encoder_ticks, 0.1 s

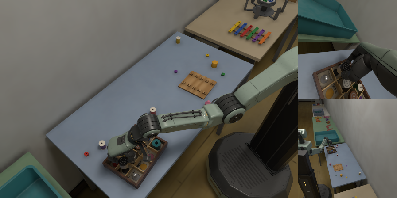R joints 5 49 58 -12 -73 19, 865 -95 106, -1 -1 -100, 91 -41 -1, 21, tips 19 27 149, 20 80 150, 8 54 76, -13 51 68. Torso joints 615. Base. Camera 916 355 1025, -25 -59 -77, -90 43 -4
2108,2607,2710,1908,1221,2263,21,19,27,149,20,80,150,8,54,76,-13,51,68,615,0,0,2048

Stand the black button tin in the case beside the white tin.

2108,2602,2703,1908,1238,2268,5,20,39,147,22,69,147,8,54,76,-13,51,68,615,0,0,2048
